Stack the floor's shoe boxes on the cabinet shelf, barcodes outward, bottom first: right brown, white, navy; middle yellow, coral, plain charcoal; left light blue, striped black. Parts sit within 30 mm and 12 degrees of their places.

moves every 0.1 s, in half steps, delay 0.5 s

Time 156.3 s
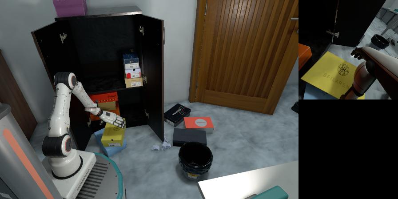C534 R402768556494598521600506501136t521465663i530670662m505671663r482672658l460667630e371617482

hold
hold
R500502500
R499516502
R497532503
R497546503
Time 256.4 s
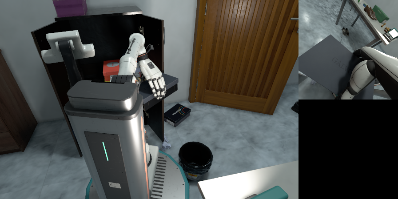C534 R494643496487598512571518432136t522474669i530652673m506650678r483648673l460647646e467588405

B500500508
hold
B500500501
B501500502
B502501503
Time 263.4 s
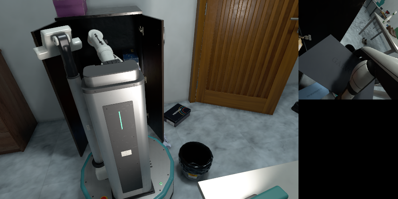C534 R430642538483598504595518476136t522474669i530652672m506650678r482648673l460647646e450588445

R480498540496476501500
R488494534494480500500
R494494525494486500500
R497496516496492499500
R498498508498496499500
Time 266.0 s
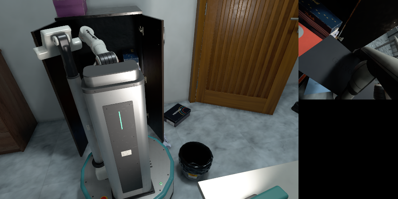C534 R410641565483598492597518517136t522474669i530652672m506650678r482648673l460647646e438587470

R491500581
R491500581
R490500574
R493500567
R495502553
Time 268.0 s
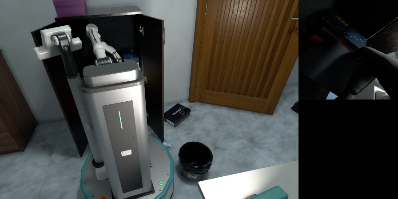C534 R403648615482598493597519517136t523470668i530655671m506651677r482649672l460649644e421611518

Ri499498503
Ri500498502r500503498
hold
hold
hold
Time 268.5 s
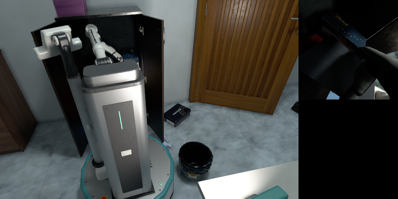C534 R403648615482598493597519517136t521461662i530671660m506669665r482666662l460668630e420611518

R502496488
R503496476
R504494466
R504496459
R507498448
R511498436
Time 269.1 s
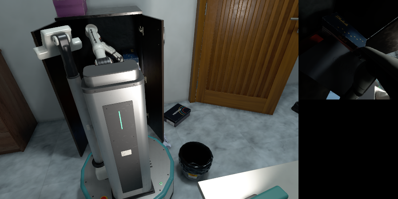C534 R403648614482598493597519517136t521463663i530669663m506670664r482671658l460667630e420611518

R511498422
R512498412
R513498408
R513498406t500503501i500498502m500497502r500497502l500498502
R512500412498502499500i500499500m500499500l500497503
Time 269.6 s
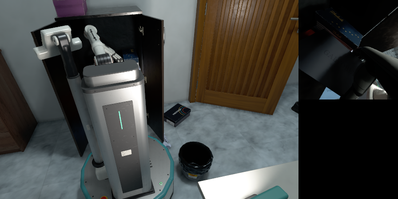C534 R404648603482598493597519517136t521463663i530669663m506670664r482671658l460667630e424601506

R512502426498504499500t500509504i500496502m500497501r500494505l500494505
R511508457501510498500t500504503i500496504m500496504r500497503l500497503
R505514489502514499500t500508505i500491508m500491508r500492506l500494505
R503514505502514499500t501507505i500489508m500489508r500489508l500490508
R503510505501510498500i500486508m500488508r500488508l500488509
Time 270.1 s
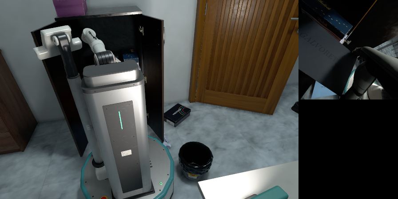C534 R407648579482598494597519517136t521464663i530668664m506668665r482669660l460666631e433590482

R501504502t500505503i500487507m500488506r500487505l500489507
R502502501500502500500t500506503i500488504m500488503r500486502l500490506
R502500501t500508504i500489502m500488501r500489501l500491505
Rt500509504i500491500m500489500r500494500
Rt500510503i500490500m500488500r500495500l501496502
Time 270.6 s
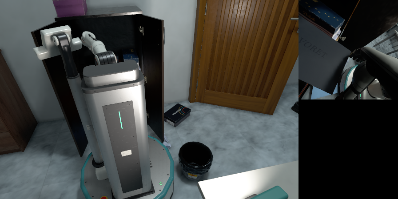C534 R409651572482598499598518507136t521475670i530657672m506657673r482657669l460654641e436587474

Rt500510501i500495500m500494500r500495500l501493503
Rt500509500i500496500m500496500r500495500l500497501
Rt500510500r500495500l500497501
Rt500508502i500494501m500496501l500499501
Rt500502500i500499500m500499500
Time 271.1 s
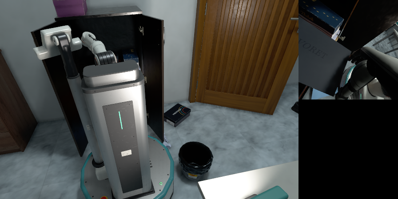C534 R409651573482598499598518506130t521486676i530637678m506638678r482640673l460640650e436588475

Rt500504500i500498500m500499500
Rt500512500i500495500m500497500
Rt500500499i500502500m500501500
R500498500t500496499
R499498510
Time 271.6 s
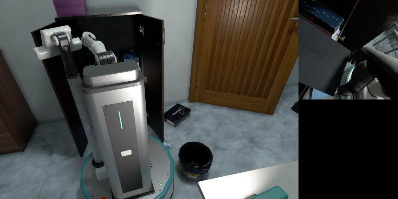C534 R409651573482598499598518506107t521501678i530629678m506630678r482632672l461634652e436588475

R499498523
R501500532500498500500
R506500535
R510498543500496500500
R515498548502494501500
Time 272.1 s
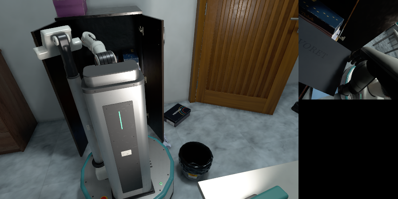C534 R409651573482598499598518506106t521503676i530631678m506631678r482632672l461634652e436588475

R516500551502494501500
R516498551502494501500
R512498550
R508498548502496501500
R502500542t500499500
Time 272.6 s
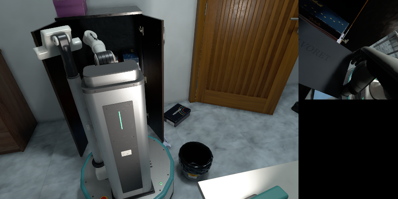C534 R410651583482598498598518508108t521502676i530631678m506631678r482632673l461634652e433590482

R497498530
R499498516
R501496502
R505494483
R506490464
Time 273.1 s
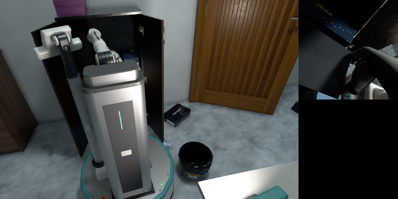C534 R413651597482598497597518513108t521502676i530631678m506631678r482632672l461634652e431593493

R509486448
R512484439
R514482433
R512482433
R512486439
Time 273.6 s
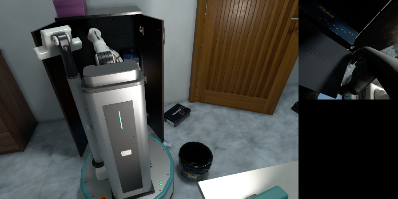C534 R413651598482598497597518513108t521502676i530631678m506631678r482632672l461634652e430594495

R511488449
R507490462
R506492475
R505496485
R502498492
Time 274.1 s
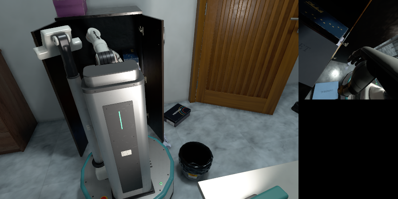C534 R416647581482598499597518513108t521502676i530631678m506631678r482632673l461634652e436589479

hold
hold
hold
hold
B495504500
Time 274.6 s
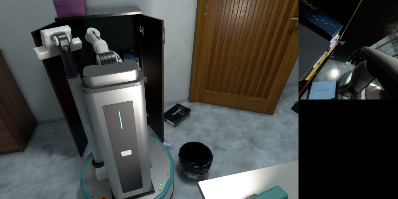C534 R418645573482598498597518513108t521502676i530631678m506631678r482632673l461634652e439587471

B485511500
B474519500
R499496496 B465526500
B458531499
B453534499
B450536500
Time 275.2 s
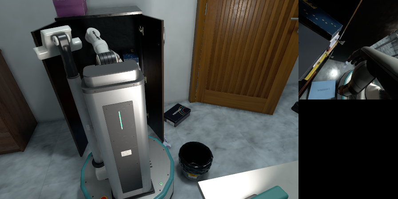C534 R417645573482598497597518513108t521502676i530631678m506631678r482632672l461634652e439587470

B450536500
B453534499
B457531499
B463527500
B472520500
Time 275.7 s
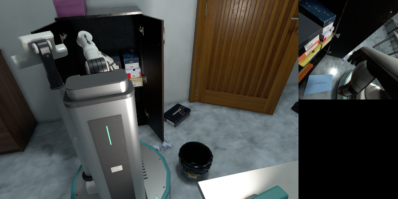C534 R409645550482598498597518513108t521502676i530631678m506631678r482632673l461634652e430587447

B482513500
hold
hold
hold
hold
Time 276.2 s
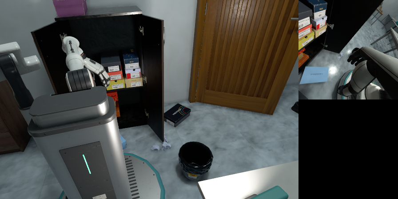C534 R398645521482598498598518513108t521502676i530631678m506631678r482632672l461634652e419587419

hold
R512496514504496495500t500496500i500504500m500504500r500504500l500504499
R524494532509490490500t500498500i500502500m500502500r500502500l500502499
R531492549512486487500t500494500i500507500m500507500r500507500l500505498
R537488559513484483500t500490500i500511500m500511500r500510500l499508496
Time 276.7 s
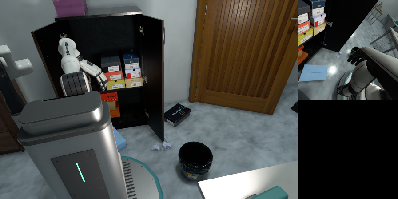C534 R396645516482598498598518513108t521502676i530631678m506631678r482632673l461634652e417587414

R540484568516480480500t500485498i500508500m500515499r500511500l499511494
R539482572518478480500t500484495i500514495m500516496r500516496l499513493
R536480574519478479500t500483492i500518491m500516493r500518493l499518489
R535478573519478479500t500485491i500518489m500516490r500512493l499521485
R531478572517478478500t503483490i500515489m500512490r500511491l499518485
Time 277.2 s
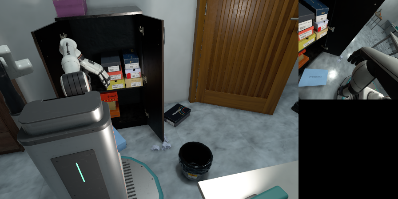C534 R400644523488599502597511520116t521498676i530635678m506635678r482636673l462635652e417587415

R525478570517476478500t499484489i500513489m500512489r500513489l497517484
R521476569517474478500t499485488i500512489m500515487r500516487l497511489
R518474566515476477500i500512489
R512474564515476477500m500507494r500509492l499504495
R506476562515474477500t500499498
